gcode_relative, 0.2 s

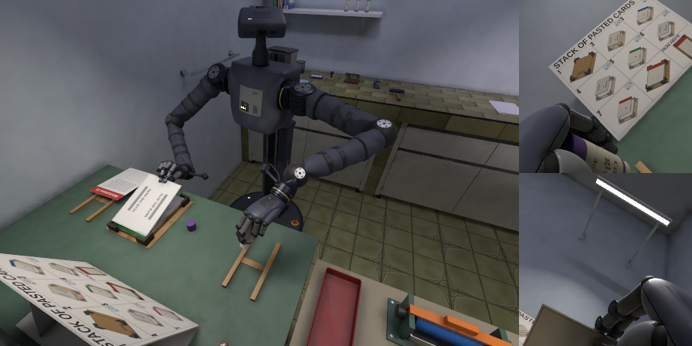R 569 -57 913, 91 42 1, -3 5 100, 0, tips 14 40 124, 23 52 126, 5 52 125, -10 42 56, -22 41 51. L 589 371 942, 43 -6 -90, -89 12 -44, 23, tips 15 -28 124, 24 -66 125, 6 -67 125, -10 -43 56, -22 -42 51. Base. Camera 918 661 1506, -63 -48 -61, -61 79 1

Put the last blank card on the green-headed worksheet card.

T1 G91 G1 X-0.7 Y3.0 Z-2.0 A0.5 B-0.4 C0.0 S0.4
T2 G91 G1 X0.0 Y0.0 Z0.0 A0.0 B0.0 C0.0 S8.5
